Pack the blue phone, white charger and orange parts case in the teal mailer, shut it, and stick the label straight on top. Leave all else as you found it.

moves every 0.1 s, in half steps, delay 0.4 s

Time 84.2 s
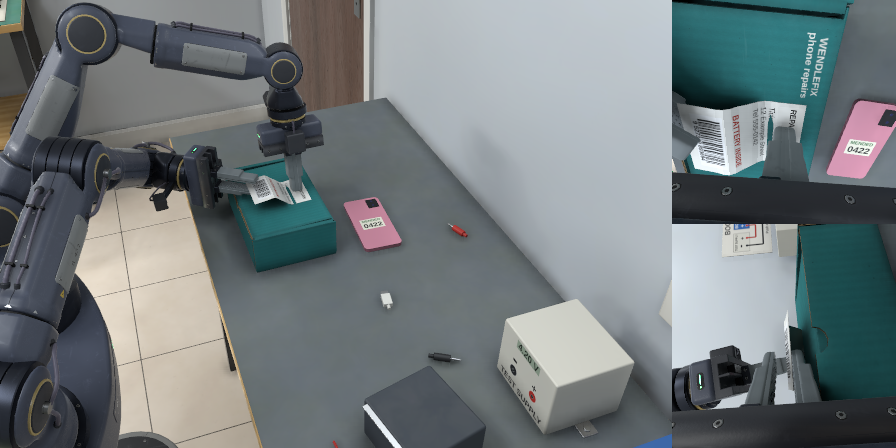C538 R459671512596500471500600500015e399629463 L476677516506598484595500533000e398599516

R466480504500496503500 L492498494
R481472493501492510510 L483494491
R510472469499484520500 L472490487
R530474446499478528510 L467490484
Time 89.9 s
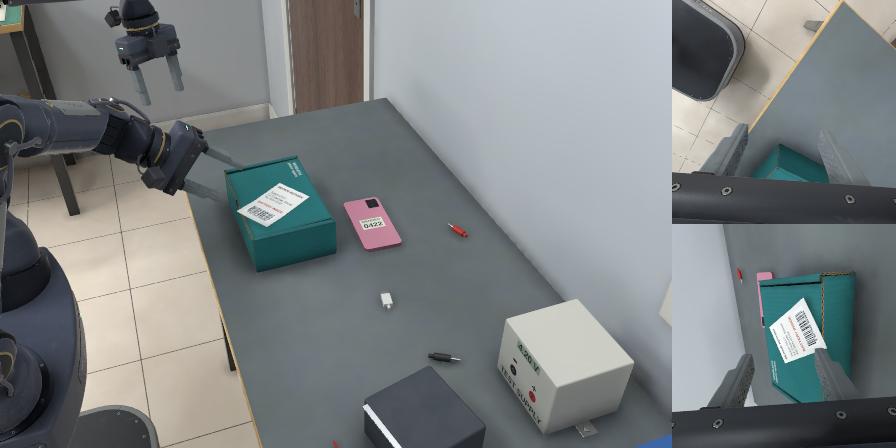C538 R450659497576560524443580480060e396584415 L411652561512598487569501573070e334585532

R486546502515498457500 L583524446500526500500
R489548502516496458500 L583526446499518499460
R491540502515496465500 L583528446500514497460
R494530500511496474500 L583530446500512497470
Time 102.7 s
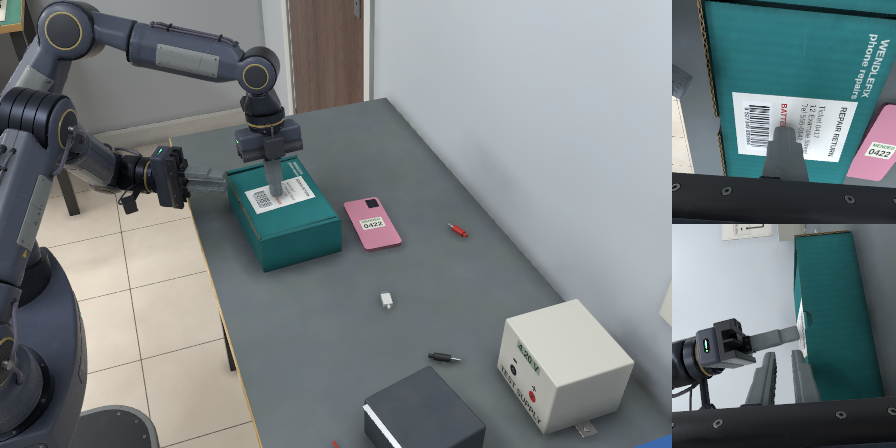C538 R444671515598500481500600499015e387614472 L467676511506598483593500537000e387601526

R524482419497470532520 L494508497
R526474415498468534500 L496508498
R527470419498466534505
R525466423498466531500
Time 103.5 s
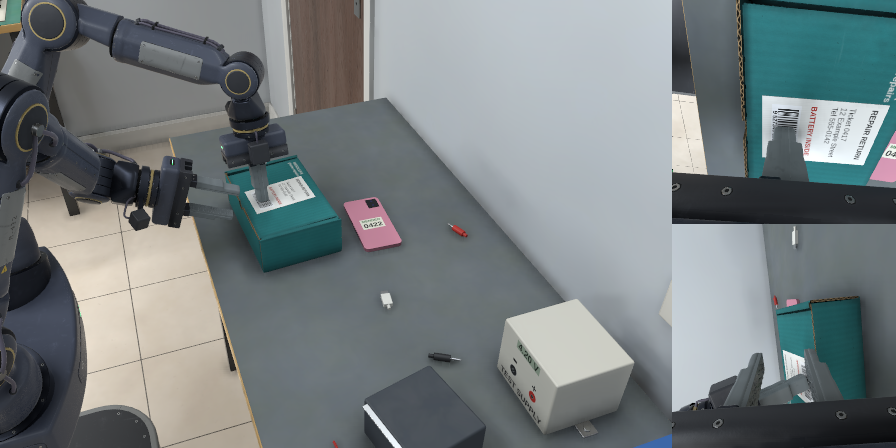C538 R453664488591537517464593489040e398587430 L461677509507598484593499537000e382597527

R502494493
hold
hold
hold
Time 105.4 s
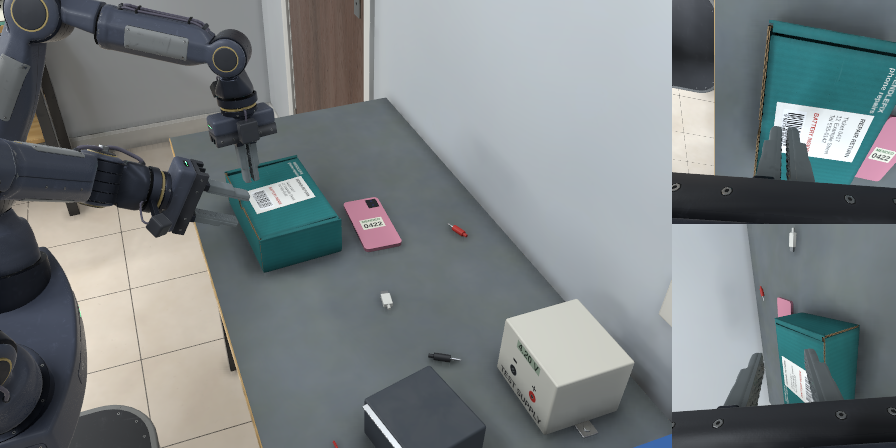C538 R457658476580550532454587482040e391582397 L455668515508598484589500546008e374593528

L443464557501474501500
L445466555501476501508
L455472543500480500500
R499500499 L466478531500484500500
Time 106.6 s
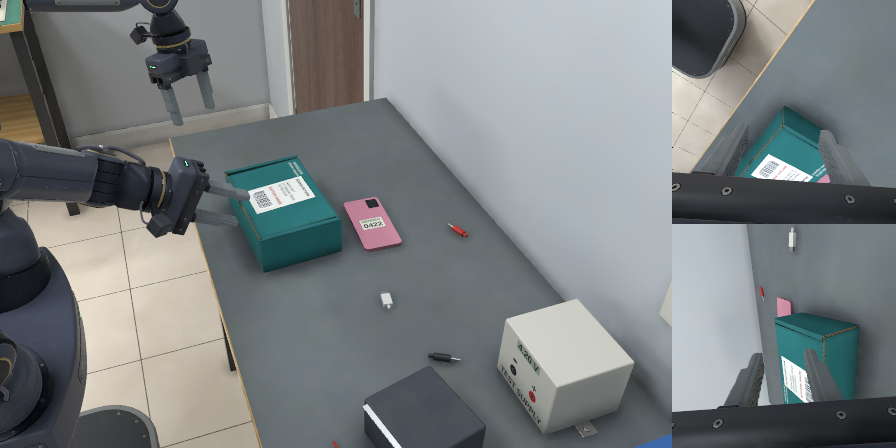C538 R457658476580550532454587482040e391582397 L429651542514598489562500578070e344585531

L499500499500498500500
hold
L499498499500500500500
L499498499
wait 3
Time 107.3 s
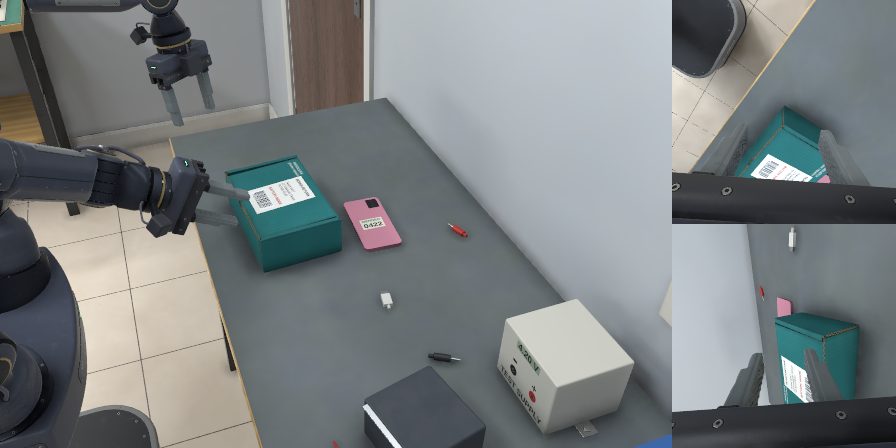C538 R457658476580550532454587482040e391582397 L429651542514598489562500579070e344585531

hold
hold
hold
hold
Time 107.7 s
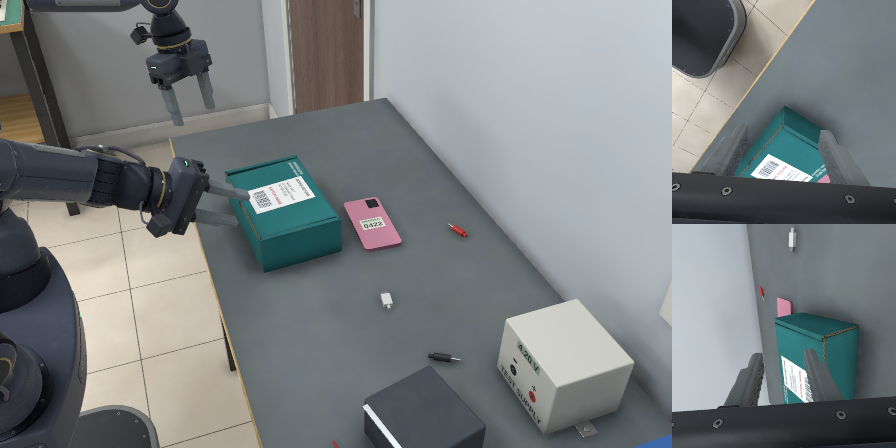C538 R457658476580550532454587482040e391582397 L429651541514598489562500579070e344585531

done
